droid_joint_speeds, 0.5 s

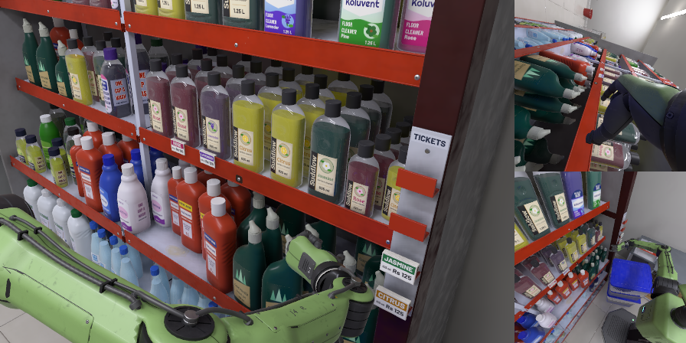R joints -17 85 77 56 1, 516 -470 1, 95 12 -30, -8 99 14, 52, tips 15 1 125, 15 93 126, 7 44 74, -10 40 66. Torso joints 704. Base. Camera -128 -747 534, 74 49 -46, 55 -83 0

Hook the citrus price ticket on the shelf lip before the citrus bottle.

[-0.03, -0.18, -0.75, 1.07, -0.28, 0.45, 0.000, 0.000, 0.000, 0.000, 0.000, 0.000, 0.000, 0.000, 0.000, 0.000, 0.000, 0.000, 0.000, 0.000, 0.000, 0.000]
